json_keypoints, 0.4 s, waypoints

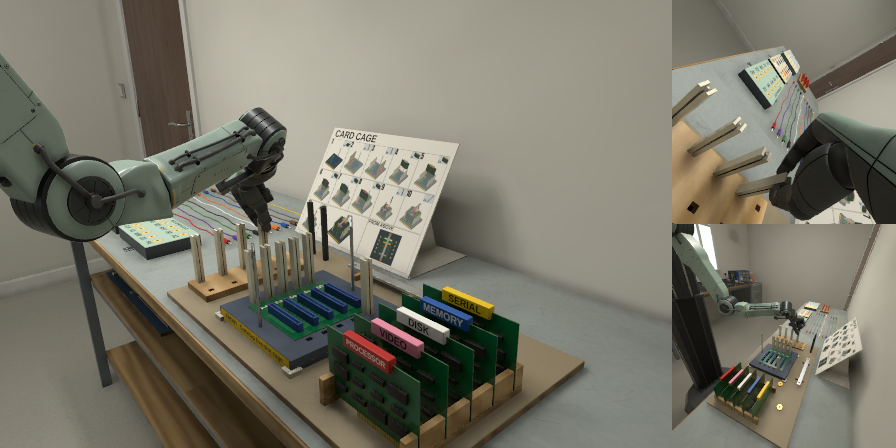R 612 376 119, 33 14 -93, -10 99 11, 3, tips 19 40 148, 21 71 150, 8 52 89, -13 48 80. Base. Camera 236 -585 447, 48 82 -32, 86 -51 -4
{"arm": {"points": [571.6, 359.6, 231.0, 612.7, 364.9, 117.8, 610.3, 387.3, 120.3], "thumb": [19.4, 39.9, 148.4], "index": [21.2, 71.2, 150.3], "middle": [8.2, 52.1, 89.1], "ring": [-13.2, 48.4, 79.6]}, "base": [0.0, 0.0, 0.000]}

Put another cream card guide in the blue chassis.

{"arm": {"points": [571.6, 359.6, 233.0, 612.6, 365.9, 119.9, 610.4, 386.3, 122.1], "thumb": [19.8, 47.1, 146.5], "index": [22.4, 63.4, 148.5], "middle": [8.2, 52.2, 85.1], "ring": [-13.2, 48.3, 75.6]}, "base": [-0.1, 0.0, 0.000]}
